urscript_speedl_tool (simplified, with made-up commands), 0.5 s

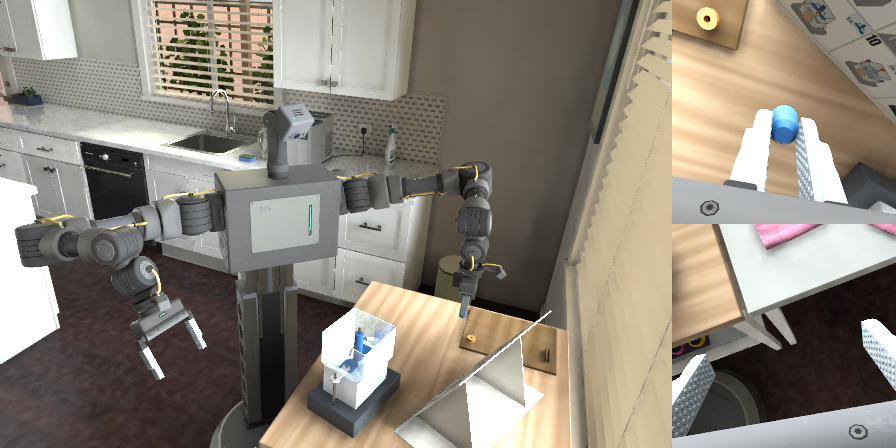R -320 733 834, 49 82 -31, -53 0 -85, 110. L 417 814 1181, 1 100 0, -32 0 -95, 19. Base. Camera 1016, 2 42 91, 100 -4 0

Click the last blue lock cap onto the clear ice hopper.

right: speedl(in_tool([0.000, 0.000, 0.000, 0.00, 0.00, 0.00]), a=5)
right: rq_move(0)
left: speedl(in_tool([-0.138, 0.173, -0.072, 0.00, 0.01, -0.67]), a=5)
left: rq_move(255)
set_base([0.000, 0.000, 0.000])
